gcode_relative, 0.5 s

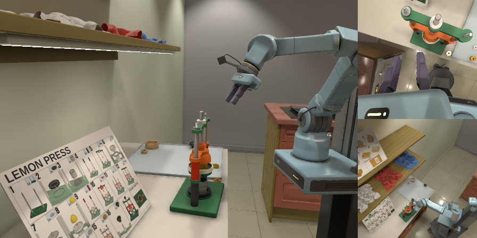R 516 297 364, 56 14 -82, 25 -97 0, 30. Base. Camera 733 1178 495, -6 -97 -22, -100 6 1

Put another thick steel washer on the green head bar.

G91 G1 X-16.0 Y-85.6 Z-68.3
